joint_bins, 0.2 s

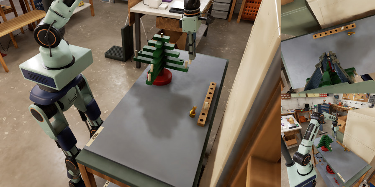R joints -28 38 -3 74 -2 60 27, 596 265 220, 15 1 -99, 1 -100 0, 12. Torso joints 438. Base. Camera 750 -615 707, -33 69 -64, 91 42 -1

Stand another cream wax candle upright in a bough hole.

117 116 128 139 126 129 139 15 128 128 128 128
